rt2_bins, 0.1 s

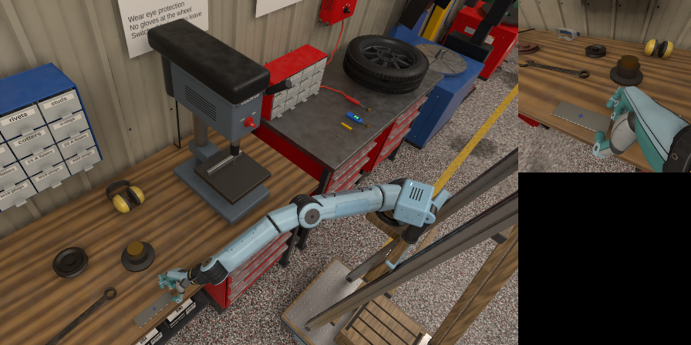R 615 795 37, -3 56 -83, 100 5 0, 33, tips 15 14 109, 16 80 110, 6 44 74, -10 40 66, -21 39 60. Camera 98 1005 1312, 41 -52 -75, -72 -69 9

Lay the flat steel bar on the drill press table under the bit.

0 128 127 125 128 128 128 168 128 128 128 128 128 128 128 128 128 128 128 128 128 128 128
